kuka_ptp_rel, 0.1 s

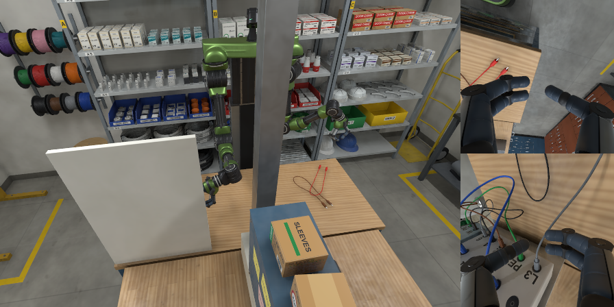R joints -1 26 79 -73 -85 -101, 666 -387 128, 17 -54 -82, -8 82 -56, 21, tips 0 -20 129, 12 19 131, -12 18 130. L joints 50 -4 137 -22 -96 -135, 304 521 152, 22 4 -97, -17 98 0, 22, tips 0 20 130, 12 -19 131, -12 -19 130. Torso joints 679. Base. Camera 1509 -315 1113, -78 9 -63, 14 99 -3

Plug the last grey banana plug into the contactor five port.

R: PTP_REL {A1 0.25, A2 -2.90, A3 5.06, A4 2.89, A5 -1.07, A6 4.57}
R: GRIP(21.0)
